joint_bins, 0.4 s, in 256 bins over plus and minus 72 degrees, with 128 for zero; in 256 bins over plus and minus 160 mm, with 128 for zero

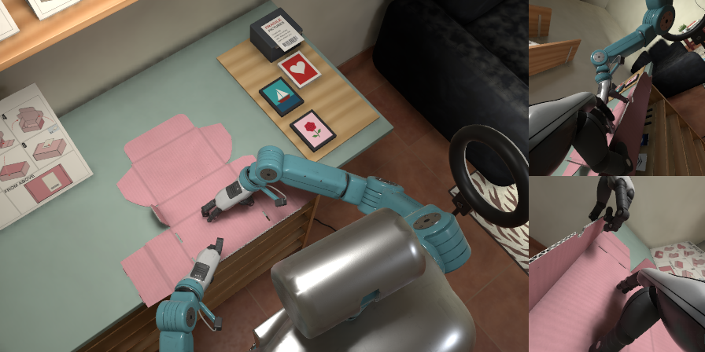R joints 39 19 -43 92 54 -69 -34, 477 -39 835, 7 1 -100, 27 96 3, 96, tips 16 -12 122, 21 105 125, 4 107 125. L joints 0 28 -21 129 47 -51 -24, 372 75 878, 24 -34 -91, -52 75 -41, 27, tips 14 -18 106, 16 -77 107, 6 -43 74. Torso joints 319. Base. Camera 10 235 2191, 33 -27 -90, -60 -80 3

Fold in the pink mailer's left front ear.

128 128 128 128 128 128 128 234 128 128 128 128 128 128 128 128 128 118 143 136 130 138 132 124 73 130 128 128 128 128 128 128 128 128 128 128 128 128
